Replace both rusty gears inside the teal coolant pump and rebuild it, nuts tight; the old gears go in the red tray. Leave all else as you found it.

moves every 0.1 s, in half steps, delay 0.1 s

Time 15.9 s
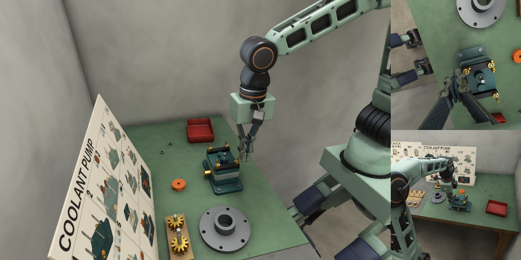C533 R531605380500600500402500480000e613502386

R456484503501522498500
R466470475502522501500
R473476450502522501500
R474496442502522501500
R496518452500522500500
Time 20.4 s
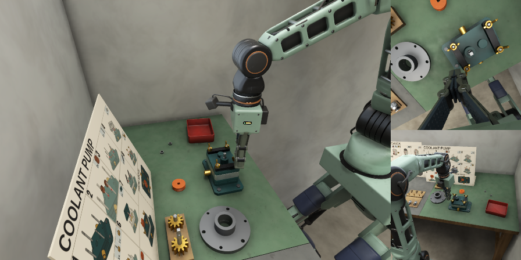C533 R528605371500600501509499600000e608504380

R513500560499520497500
R480502556501522498500
R455496537500522500500
R456482503502522501500
R467470473502522501500
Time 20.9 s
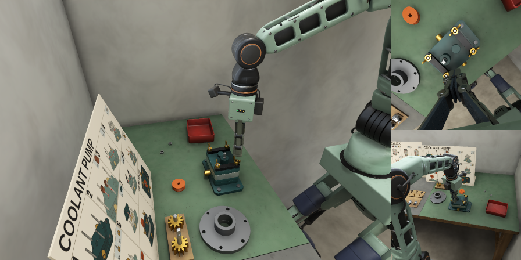C533 R527605382500600500527500596000e609503383

R475478451500520500500e482510472
R473496444500520500500e477512468
R498518453500522500500
R529530468500522500500
R551520495499522502500
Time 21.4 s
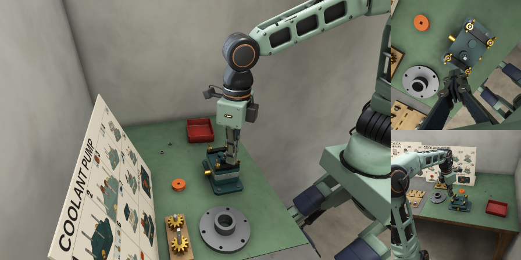C533 R522603371501600500548499588000e604506377

R559508519500522500500
R543498547500520500500
R516500561500520500500
R478500556500522500500
R455498537501522498500
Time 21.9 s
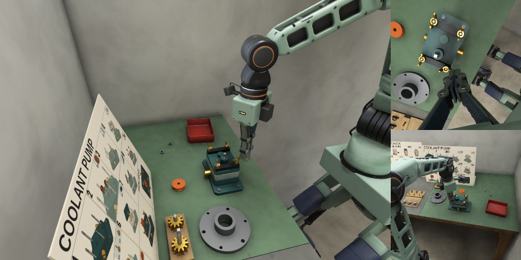C533 R531605379500600500565500576000e613502383

R462486499501522498500
R484474467500520500522
R500480464499512502500
R505496480
hold
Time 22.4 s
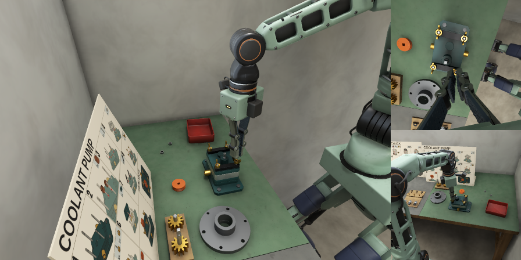C533 R526601377500600500576500565012e608504380

R501502498
hold
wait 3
R500512500500484500500
R500522500500468500478
R500516500500476500500
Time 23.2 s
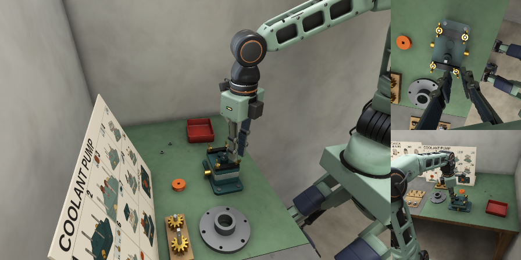C533 R526602377500600500575500566022e608504380

hold
R500500500
hold
hold
R500500500500492500500
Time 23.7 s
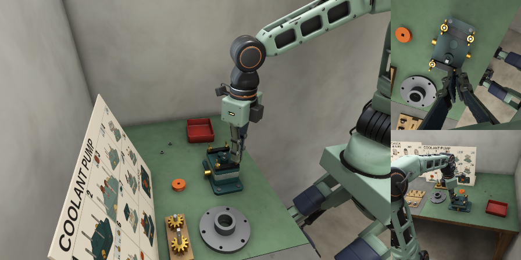C533 R526605377501600500565500576003e608504380

R500498500500454500500
R500494500500412500500
R500494500500392500500
R500494500500388500500
R500494500500388500500
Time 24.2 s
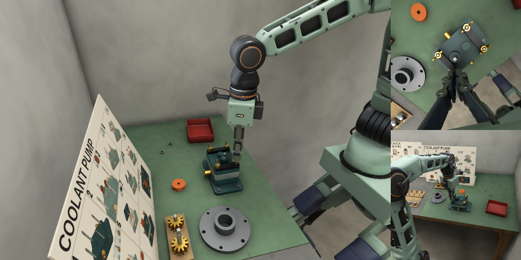C533 R526605377501600500515500599003e608504381

R500494500500388500500
R500494500500390500500
R500494500500388500500
R500494500500388500500
R500494500500388500500
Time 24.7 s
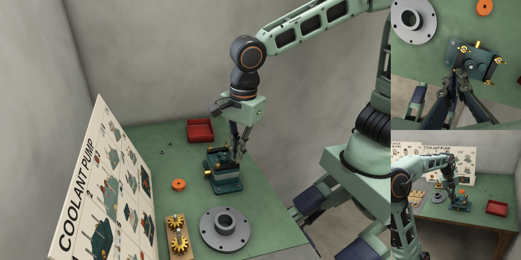C533 R526605377501600500422500562003e608504383

R500494500500388500500
R500494500500388500500
R500494500498390499500
R500494500498388499500
R501498498500386500500
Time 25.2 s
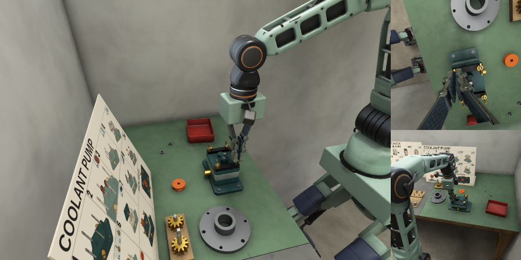C533 R526604377500600500407501463003e607504385

R500502500500396500500
R500502500500436500500
R500502500500478500500
hold
hold
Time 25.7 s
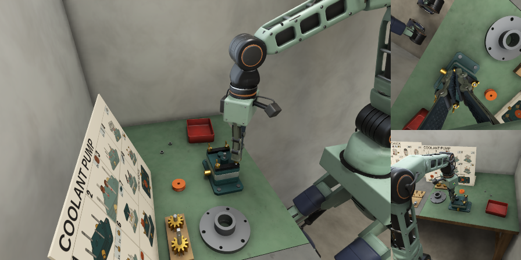C533 R526604377501600500454500411002e607504386

R500482500
R500464500
R500442500
R502436501500508500500
R514466503500542500500
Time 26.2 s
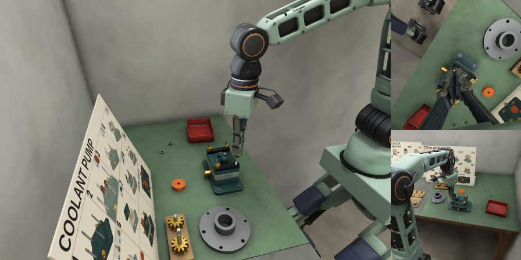C533 R526597377500600500455500411002e610503387

R523506506500578500500
R527532508500594500500
R525540507500596500500
R526542505500596500500
R526542505500598500500
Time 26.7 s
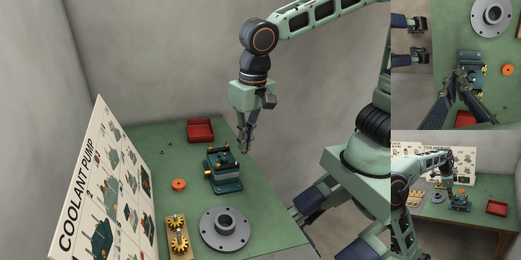C533 R531597378500600500409500458002e615502387

R523542506500596500500
R521542506500596500500
R521544506500598500500
R519544505500596500500
R516544504498598499500
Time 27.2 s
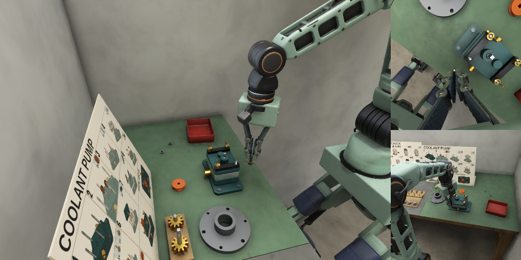C533 R538609380500600500412500547002e616501387

R510542501500592500500
R506544502500558500500
R502546501
R500534500
R500522500500500500500e489504490
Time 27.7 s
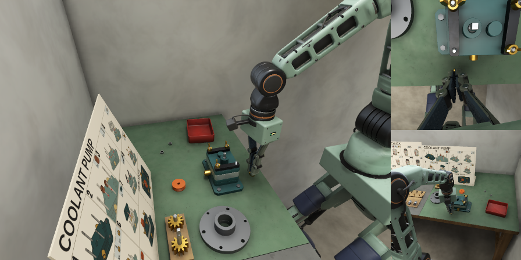C533 R540622380500600500456500590002e612502386

hold
hold
R500500500
hold
R500500500500500500512
hold
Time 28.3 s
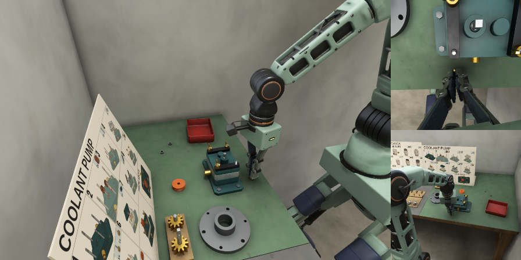C533 R540625380500600500456500590002e611503385

hold
hold
hold
hold
R500490500
R500476500500506500500
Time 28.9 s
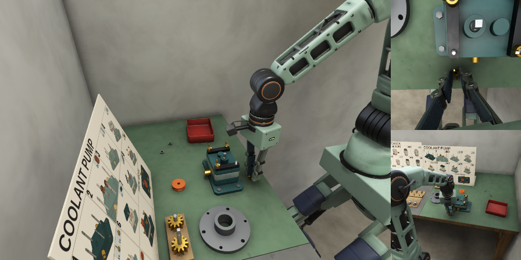C533 R540624380500600500456500590018e611503385

R496448501500540500503
R488424504500576500500
R470410513500592500500
R450410520500596500500
R428430529501596498500
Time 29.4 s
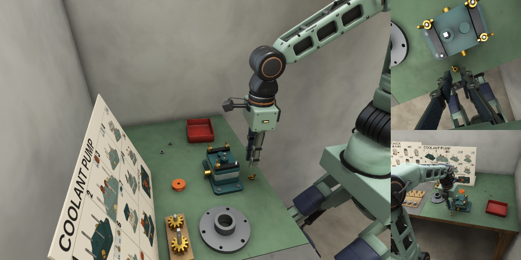C533 R537609381500600500501500600021e616502387

R411452536501596498500
R398476540500596500500
R401492539499596502500
R428518529500594500500
R455534518502590501500
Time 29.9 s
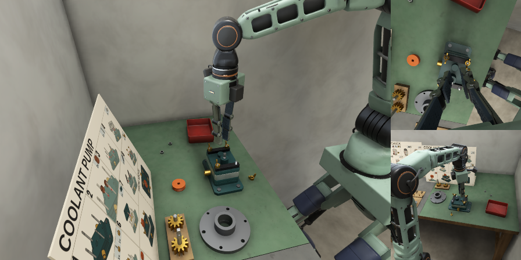C533 R514597391501600500579499561021e598507382

R480526508501556503500
R495510502
hold
R500500500
R500502500
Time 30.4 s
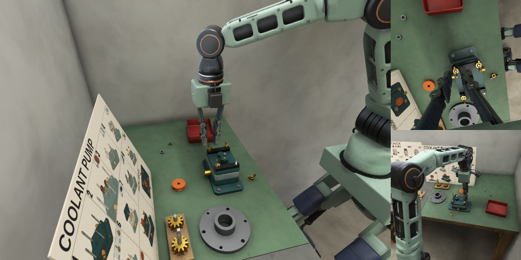C533 R508601393501600500598499522021e592511380

R500508500
R500516500
R500518500
R500516500
hold
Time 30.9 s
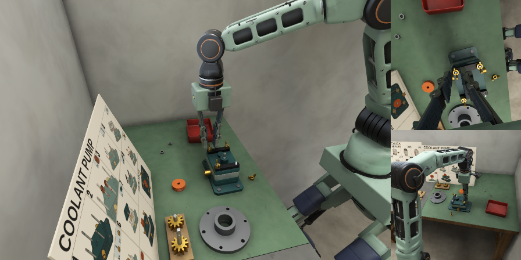C533 R508604393500600500597500522021e591511380

R500504500
hold
R500500500500500500479
hold
hold
hold
